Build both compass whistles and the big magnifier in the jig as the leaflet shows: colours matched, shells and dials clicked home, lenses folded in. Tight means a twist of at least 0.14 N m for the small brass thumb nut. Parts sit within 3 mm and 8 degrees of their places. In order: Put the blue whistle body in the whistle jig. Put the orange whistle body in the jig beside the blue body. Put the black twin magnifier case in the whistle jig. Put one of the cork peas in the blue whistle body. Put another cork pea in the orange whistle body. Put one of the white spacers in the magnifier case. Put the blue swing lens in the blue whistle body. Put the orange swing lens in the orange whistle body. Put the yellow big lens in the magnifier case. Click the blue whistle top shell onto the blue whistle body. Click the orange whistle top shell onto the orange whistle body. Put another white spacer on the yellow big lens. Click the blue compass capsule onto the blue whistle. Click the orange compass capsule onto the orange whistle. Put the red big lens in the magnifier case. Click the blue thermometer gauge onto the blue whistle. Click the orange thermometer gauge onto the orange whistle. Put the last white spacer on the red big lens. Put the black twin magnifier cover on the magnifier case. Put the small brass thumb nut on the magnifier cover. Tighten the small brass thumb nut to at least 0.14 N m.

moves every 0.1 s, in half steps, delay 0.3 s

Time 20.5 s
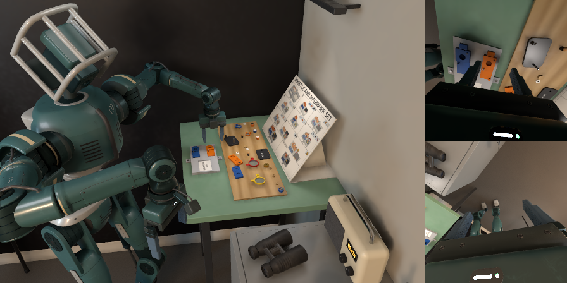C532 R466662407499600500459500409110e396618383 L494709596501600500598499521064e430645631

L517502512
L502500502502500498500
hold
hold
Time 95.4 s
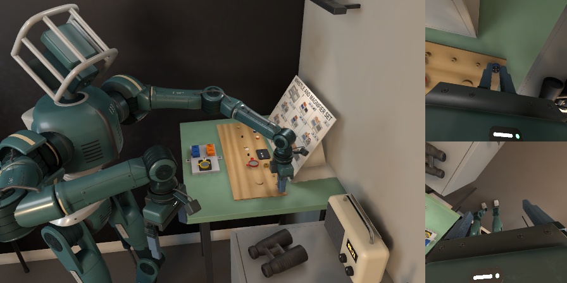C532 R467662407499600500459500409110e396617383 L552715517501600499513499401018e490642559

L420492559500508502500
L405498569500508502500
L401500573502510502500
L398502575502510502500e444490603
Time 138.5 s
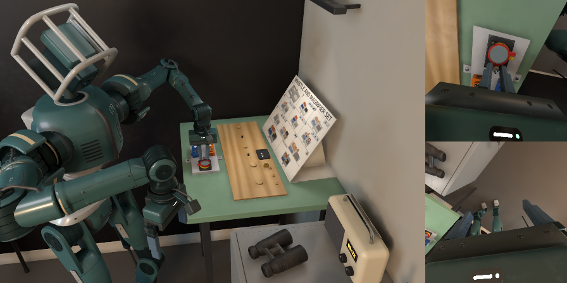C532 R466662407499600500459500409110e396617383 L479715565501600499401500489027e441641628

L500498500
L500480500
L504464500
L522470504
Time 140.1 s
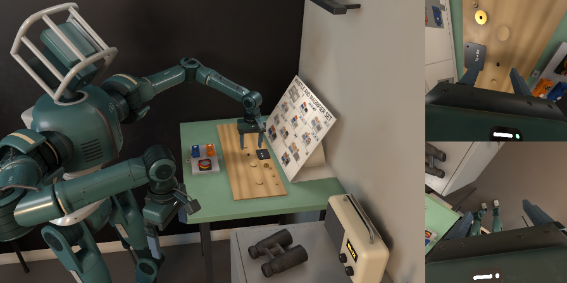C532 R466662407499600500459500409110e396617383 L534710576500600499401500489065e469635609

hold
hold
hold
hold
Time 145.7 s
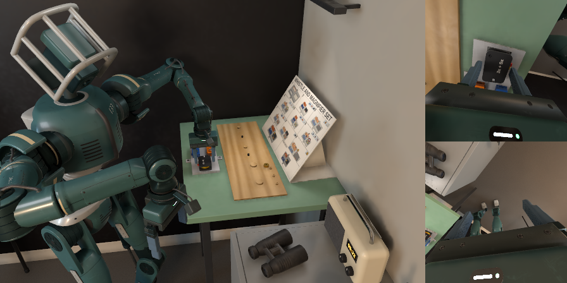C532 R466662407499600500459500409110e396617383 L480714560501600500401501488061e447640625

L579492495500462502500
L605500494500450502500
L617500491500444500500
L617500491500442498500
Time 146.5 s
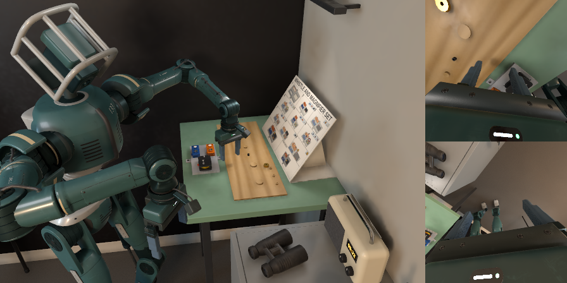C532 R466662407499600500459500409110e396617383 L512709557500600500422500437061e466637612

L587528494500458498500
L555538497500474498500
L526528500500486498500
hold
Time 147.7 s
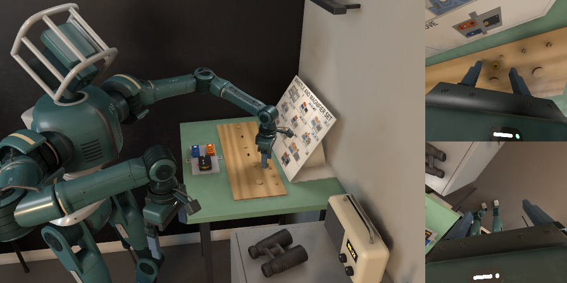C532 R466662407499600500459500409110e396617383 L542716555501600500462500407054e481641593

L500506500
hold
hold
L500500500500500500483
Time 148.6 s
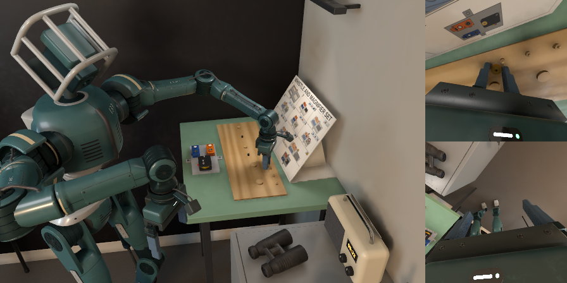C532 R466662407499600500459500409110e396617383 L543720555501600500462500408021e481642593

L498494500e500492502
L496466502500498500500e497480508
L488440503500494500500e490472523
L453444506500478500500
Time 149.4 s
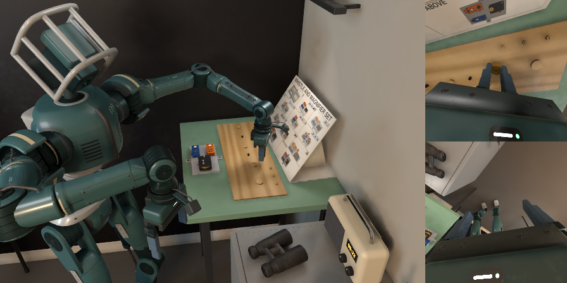C532 R466662407499600500459500409110e396617383 L532709557501600500477501403020e474637603

L363500523498434502500
L363500523498434502500
L367502522500438502500
L394508516500450502500
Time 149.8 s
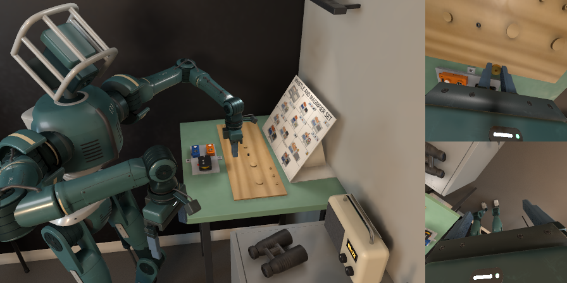C532 R466662407499600500459500409110e396617383 L503708562501600500526499403020e456638620

L429512509500466502500e446510519
L465512505500484502500
L490506501500494500500
hold
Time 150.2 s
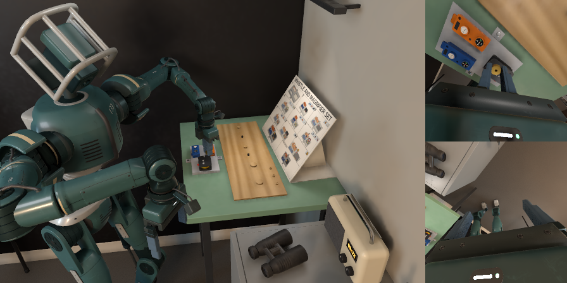C532 R466662407499600500459500409110e396617383 L480710566501600500559499419020e440640628

L500502500
hold
hold
L502502502
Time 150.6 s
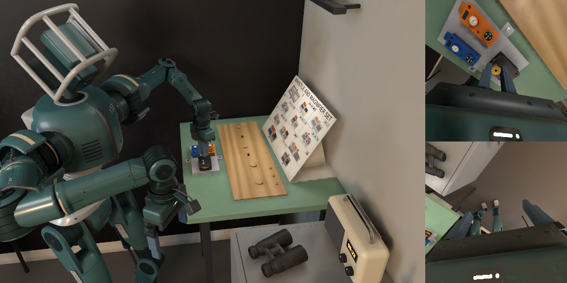C532 R466662407499600500459500409110e396617383 L479710566501600500561499421020e439641628

L502504502
L500506502
L500506500
L500506500
L500506500
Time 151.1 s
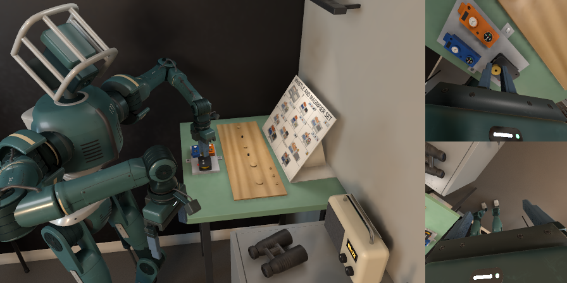C532 R466662407499600500459500409110e396617383 L479711566501600500561499421020e439641628

L500504500
L500502500
L500502500
hold
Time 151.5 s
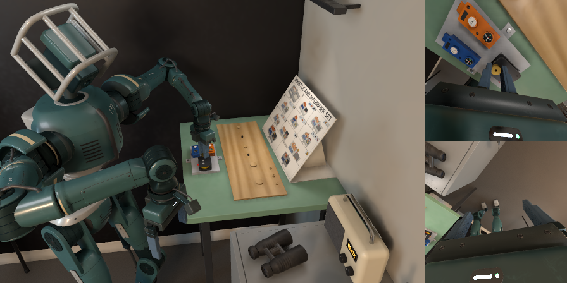C532 R466662407499600500459500409110e396617383 L479712566501600500561499421020e439641628

hold
L500502500500546500500
L500502500500592500500
L500502500500608500500
L500502500500612500500
L500502500500612500500
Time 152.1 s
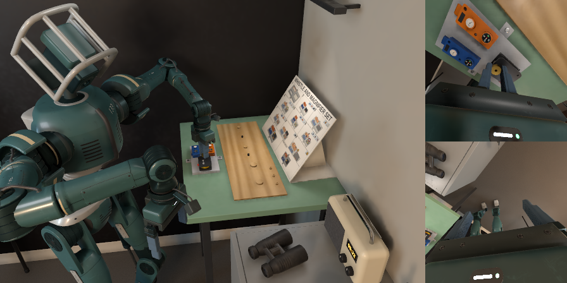C532 R466662407499600500459500409110e396617383 L479712566501600499541499409020e439640628

L500502500500610500500
L500502500500608500500e500502498
L500502500500610500500
L500502500500608500500
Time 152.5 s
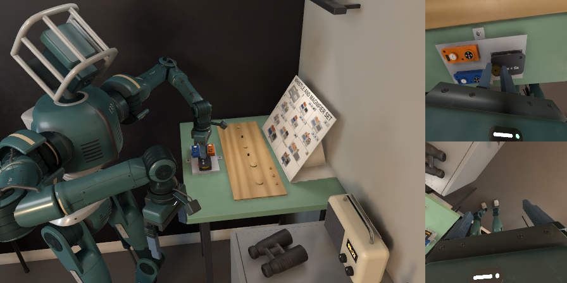C532 R466662407499600500459500409110e396617383 L479713566500600500460500409020e440639628

L500502500500608500500
L500502500500610500500
Re500498500 L500502500500610500500e496504502
L500502500500610500500
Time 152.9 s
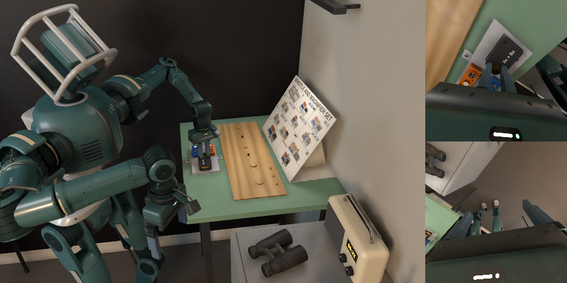C532 R466662407499600500459500409110e396618383 L479713566500600500405500468020e440639628

L500502500500610500500
L500502500500610500500
L500502500500610500500
L500502502500610500500
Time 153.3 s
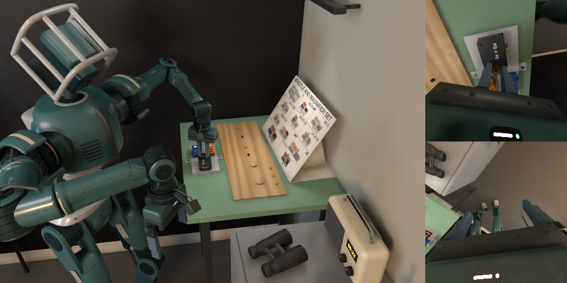C532 R466662407499600500459500409110e396617383 L479713566501600500413501549020e440640628

L500502502500610500500
L500502500500610500500e498504500
L500502500500610500500
L500502500500608500500
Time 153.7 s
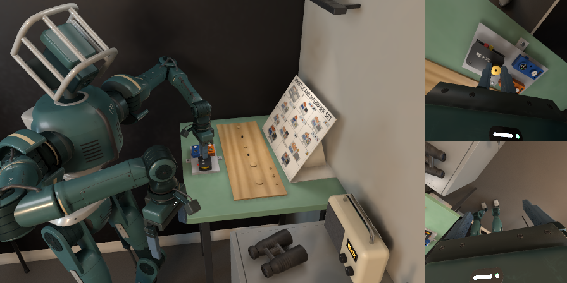C532 R466662407499600500459500409110e396617383 L479713566501600500477500597020e440639628

L500502500500604500500
L500502500500564500500
hold
hold
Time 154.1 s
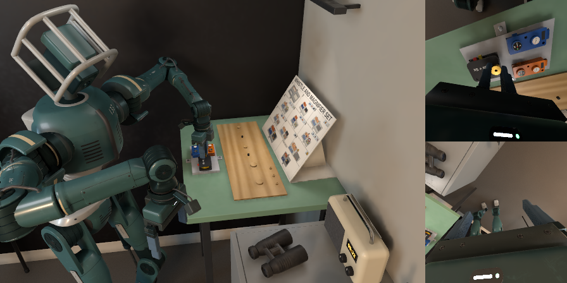C532 R466662407499600500459500409110e396618383 L479713566501600500557500582020e440639628

L500502500500500500500
hold
hold
L500502500500500500510
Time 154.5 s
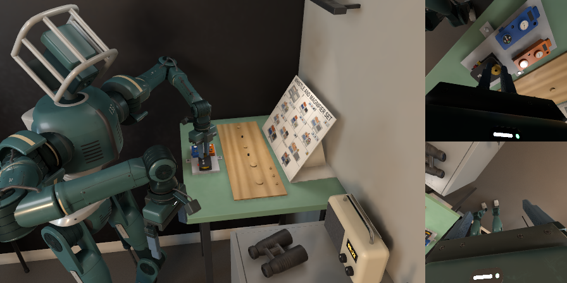C532 R466662407499600500459500409110e396618383 L479713566501600500571500570020e440639628

hold
L500500500500498500500
hold
L500498500500492500500
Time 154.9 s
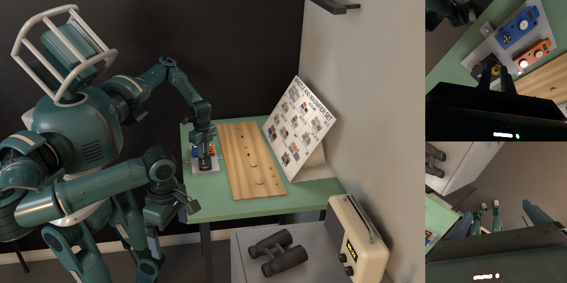C532 R466662407499600500459500409110e396618383 L479713566501600500572500570027e440639628

L500500500500452500500
L500500500500410500500
L500500498500392500500
L500500498500388500500
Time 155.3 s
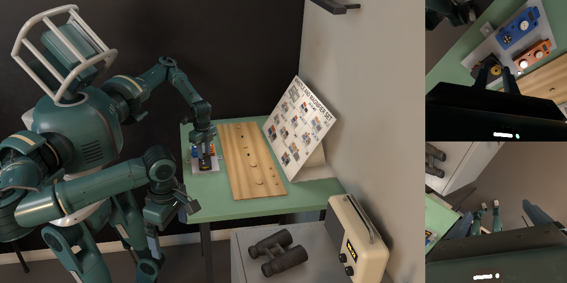C532 R466662407499600500459500409110e396618383 L479713566501600500566500575030e440639628

L500500500500390500500
L500500500500388500500
L500500500500388500500
L500500500500388500500e500506500
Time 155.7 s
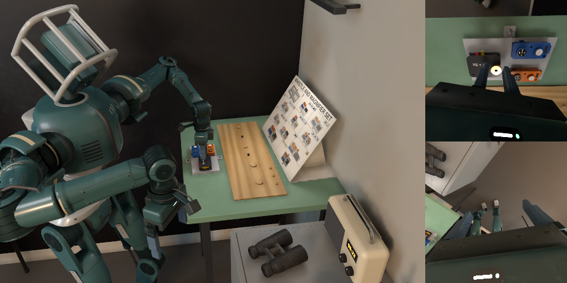C532 R466662407499600500459500409110e396618383 L479713566501600500492500600030e440639628

L500500500500388500500
L500500500500390500500
L500500500500390500500
L500500500500390500500
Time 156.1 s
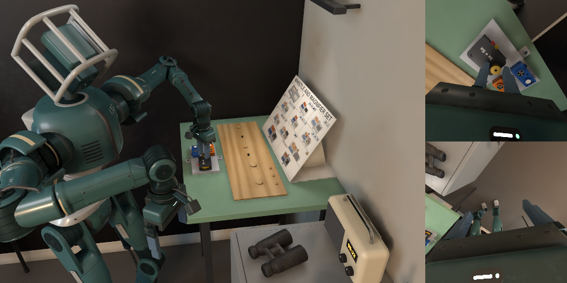C532 R466662407499600500459500409110e396618383 L479713566501600500419501559030e440639628

L500500500500390500500
L500500500500390500500
Re500500498 L500500500500388500500e498506500
L502500500500390500500
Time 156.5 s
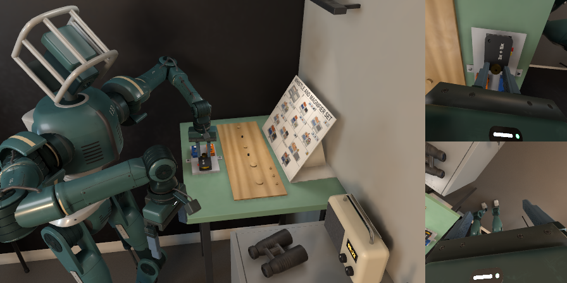C532 R466662407499600500459500409110e396618383 L479713566501600500402501480030e440639628

L502500500500390500500
L498502500500388500500
L500500500500388500500
L500500500498390500500
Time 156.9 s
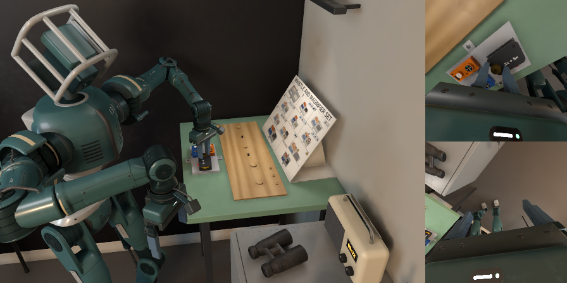C532 R466662407499600500459500409110e396618383 L479713566501600500450500413030e440639628

L500500500500390500500e496504500
L500500502500388500500
L500500500500388500500
L498500500500390500500
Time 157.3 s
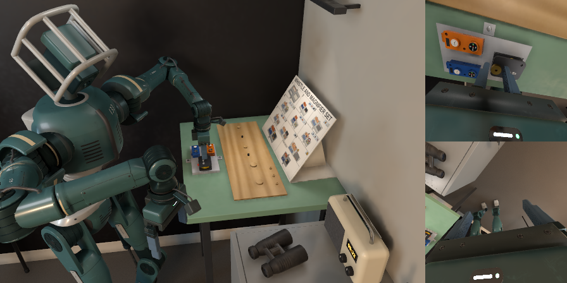C532 R466662407499600500459500409110e396618383 L479713566501600500532499405030e440639628

L498500500500390500500
L500500500500396500500
L500500500500436500500
hold
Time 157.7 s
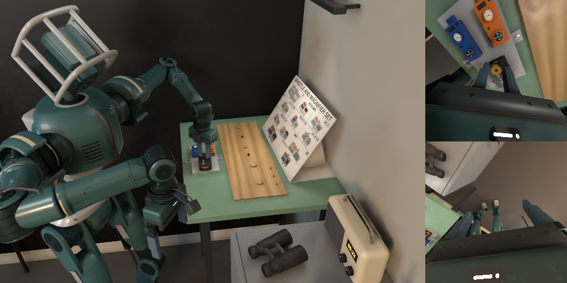C532 R466662407499600500459500409110e396619383 L479713566501600500592499462030e440639628

hold
L500500500500500500500
hold
L500500500500500500487
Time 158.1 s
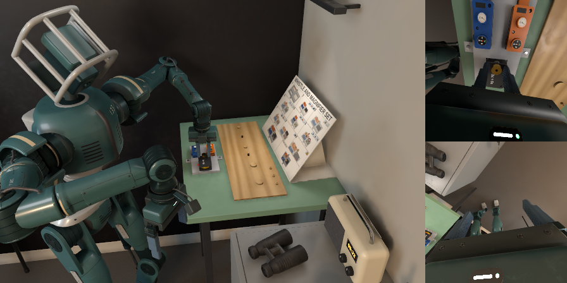C532 R466662407499600500459500409110e396619383 L479713566501600500600499500030e440639628

hold
hold
hold
L500500500500508500500
L500500500500548500500
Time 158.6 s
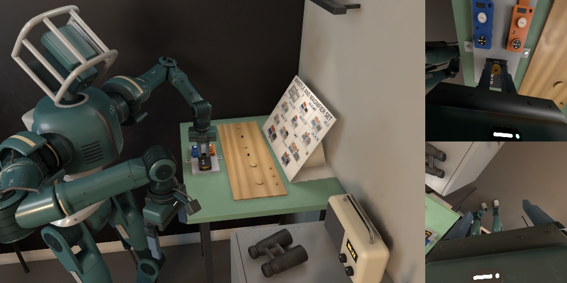C532 R466662407499600500459500409110e396619383 L479713566501600500600499500020e440639628

L500500500500588500500
L500500500500608500500
L500500500500612500500
L500500500500612500500
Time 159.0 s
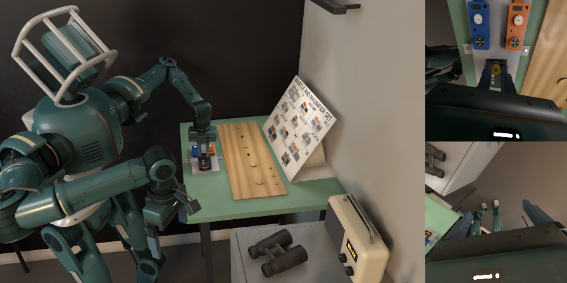C532 R466662407499600500459500409110e396619383 L479713566501600500597499475020e440639628

L500500500500610500500
L500500500500612500500
L500500500500610500500e502504500
L500500500500612500500
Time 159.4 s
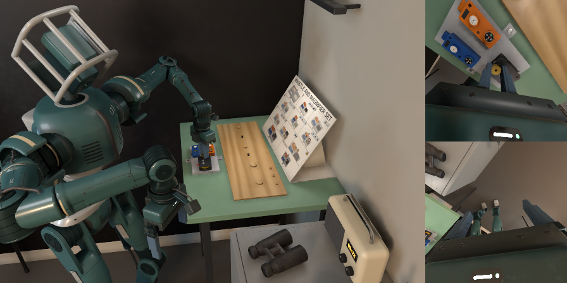C532 R466662407499600500459500409110e396619383 L479713566501600500546499411020e440638628

L500500500500612500500
L500500500500612500500
L500500500500610500500
L500500500500612500500
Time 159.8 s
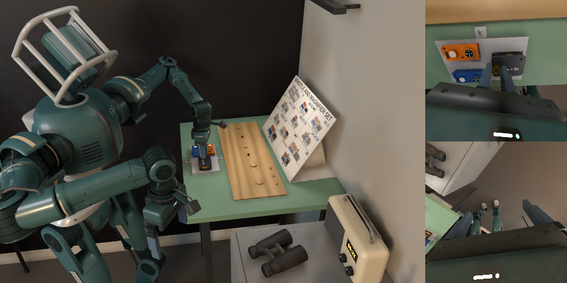C532 R466662407499600500459500409110e396619383 L479713566501600500464500407020e440638628

L500500500500610500500
L500500500500610500500e502506502
L500500500500612500500
L500500500500614500500
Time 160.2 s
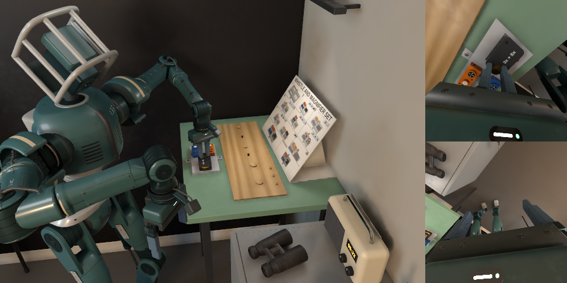C532 R466662407499600500459500409110e396619383 L479713566501600500406501465020e440638628

L498500500500610500500
L500500500500610500500
L500500500500614500500
L500500500500612500500
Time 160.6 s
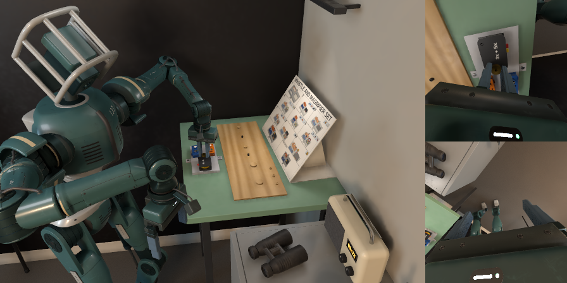C532 R466662407499600500459500409110e396619383 L479713566501600500412501547020e440638628

L498500500500612500500
L498500500500612500500e500504502
L500500500500610500500
L500500502500610500500
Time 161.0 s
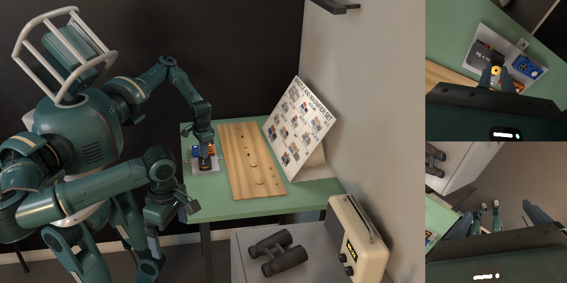C532 R466662407499600500459500409110e396619383 L479713566501600500477501597020e440638628

L500500502500604500500
L500500500500564500500
L500500500500524500500
hold
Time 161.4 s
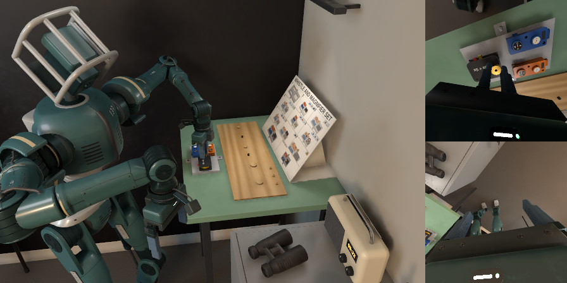C532 R466662407499600500459500409110e396619383 L479713566501600499557500582020e440638628

L500500500
L500500500500500500510
hold
hold
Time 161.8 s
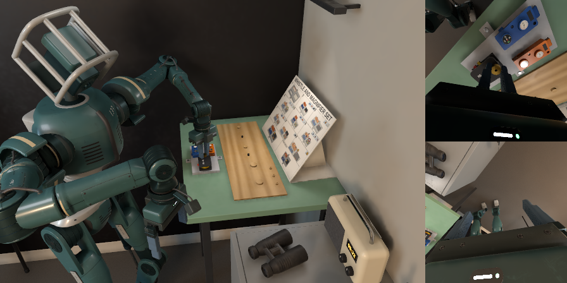C532 R466662407499600500459500409110e396619383 L479713566501600499572500570020e440638628

hold
L500500500500492500500
L500500500500452500500
L500500500500410500500
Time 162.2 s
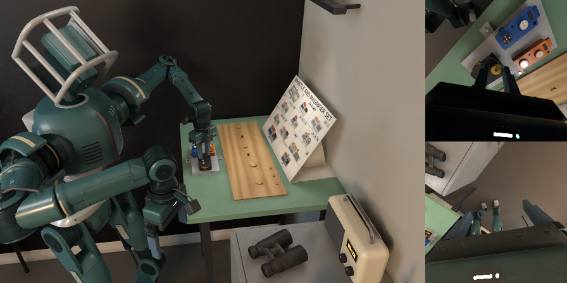C532 R466662407499600500459500409110e396619383 L479713566501600499572500570030e440638628

L500500500500394500500
L500500500500390500500e502506502
L500500498500388500500
L500500498500390500500
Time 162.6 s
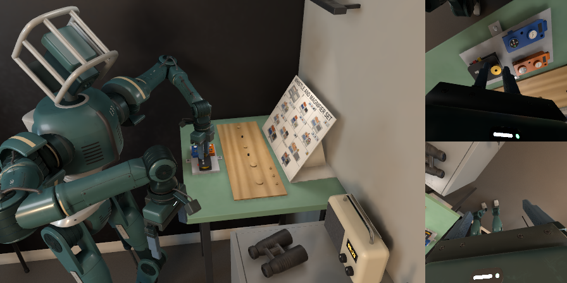C532 R466662407499600500459500409110e396619383 L479713566501600499534500594030e440637628

L500500500500390500500
L500500500500388500500
L500500500500388500500
L500500500500388502500
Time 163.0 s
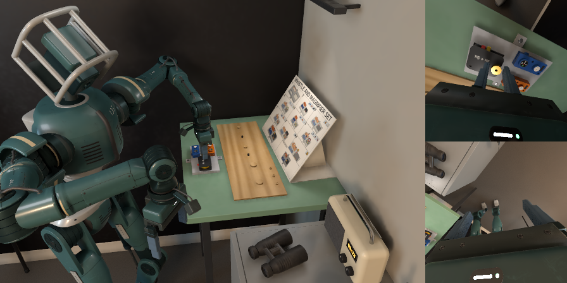C532 R466662407499600500459500409110e396619383 L479713566501600499453501588030e440638628

Re500498500 L500500500500388502500e500508500
L502500500500388500500
L502500500500390500500
L500502500500390500500
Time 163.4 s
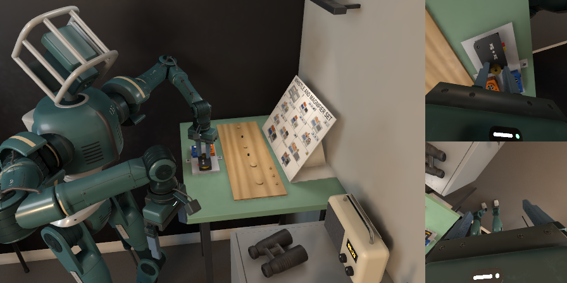C532 R466662407499600500459500409110e396619383 L479713566500600499402501522030e440638628

L500500500500388500500
L500500500500390500500
L500500500500390500500
L500500500500390500500
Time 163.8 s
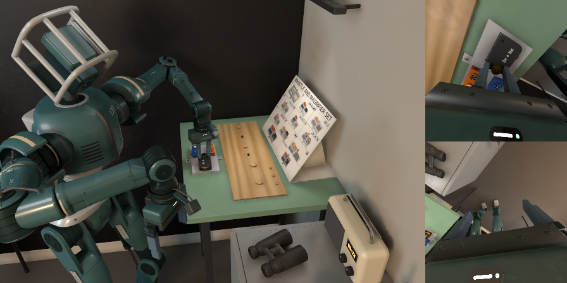C532 R466662407499600500459500409110e396619383 L479713566501600500419500442030e440638628

L500500500500390502500
Re500498500 L500500500500388502500e498506502
L500500500500388500500
L500500500500390498500
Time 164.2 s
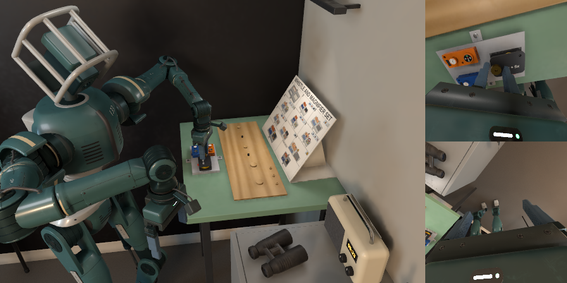C532 R466662407499600500459500409110e396619383 L479713566501600500490500401030e440638628

L498500502500388500500
L500500500500388500500
L500500500500388500500
L500500500500396500500
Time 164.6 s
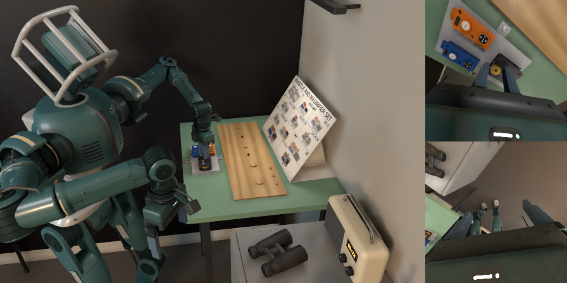C532 R466662407499600500459500409110e396618383 L479713566501600500567499426030e440639628

L500500500500436500500
L500500500500478500500
hold
hold
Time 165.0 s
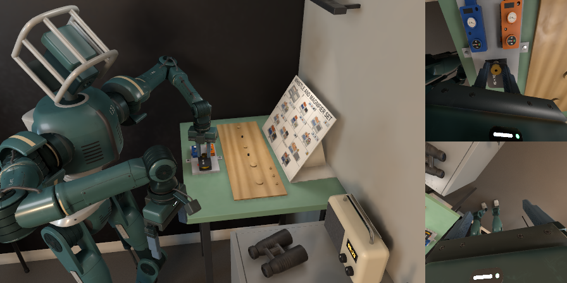C532 R466662407499600500459500409110e396618383 L479713566501600500600499495030e440638628

L500500500500500500487
hold
hold
hold
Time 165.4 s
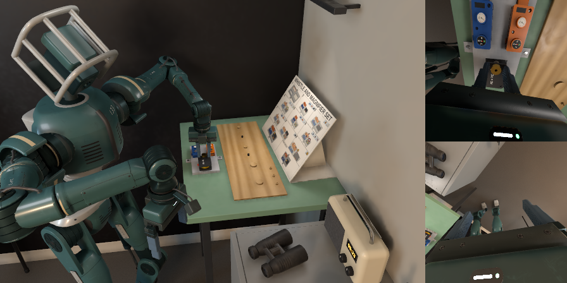C532 R466662407499600500459500409110e396618383 L479713566501600500600499499030e440638628

L500500500500508500500
L500500500500548500500
L500500500500590500500e500504502
L500500500500608500500
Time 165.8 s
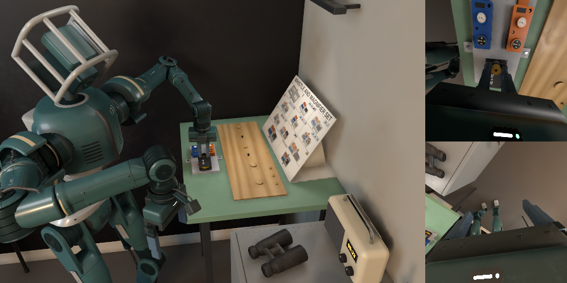C532 R466662407499600500459500409110e396618383 L479713566501600500600499498020e440638628

L500500500500612500500
L500500500500610500500
L500500500500610500500
L500500500500610500500
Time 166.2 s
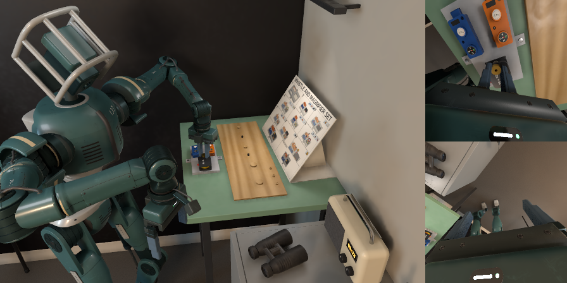C532 R466662407499600500459500409110e396619383 L479713566501600500578499437020e440639628

L500500500500612500500
Re500498500 L500500500500610500500e500506500
L500500500500612500500
L500500498500612500500
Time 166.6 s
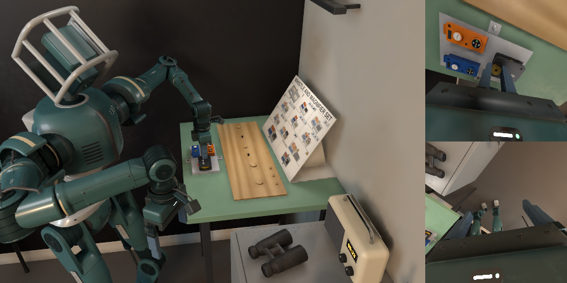C532 R466662407499600500459500409110e396619383 L479713566501600500505500400020e440638628

L498500500500612500500
L500500500500612500500
L500500500500612500500
L500500500500610500500
